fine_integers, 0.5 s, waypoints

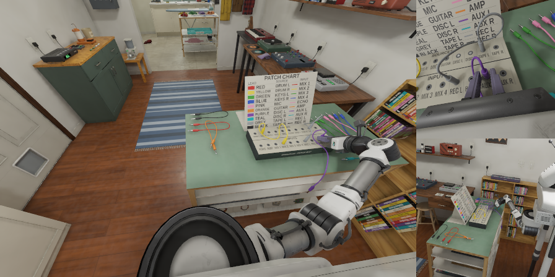R 636 -635 839, 80 1 -61, 1 -100 0, 21. Base. Camera 248 -10 1355, 66 -8 -75, -12 -99 0
63600,-63486,83898,-28122,-217,-13919,2141,0,0,0

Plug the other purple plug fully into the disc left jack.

60813,-63490,86491,-28134,-227,-13908,2141,3,-24,-1
